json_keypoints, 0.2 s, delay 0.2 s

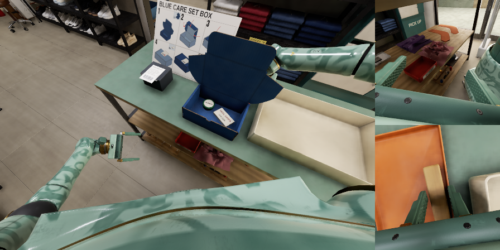R 590 -395 831, 29 -19 -94, -56 -83 0, 38. L 404 210 695, -2 -96 -26, -95 10 -28, 110. Base. Camera 159 -8 1289, 49 -6 -87, -13 -99 0
{"right": {"points": [555.6, -372.2, 943.4, 606.3, -370.7, 830.8, 573.8, -419.2, 830.7]}, "left": {"points": [406.9, 325.8, 726.6, 342.4, 216.3, 676.7, 466.5, 203.7, 713.3]}, "base": [0.0, 0.0, 0.000]}

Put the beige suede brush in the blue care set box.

{"right": {"points": [555.5, -372.8, 944.2, 601.4, -378.6, 831.6, 578.3, -412.9, 831.5]}, "left": {"points": [407.0, 325.7, 726.5, 342.5, 216.2, 676.6, 466.6, 203.6, 713.3]}, "base": [0.0, -0.1, 0.000]}
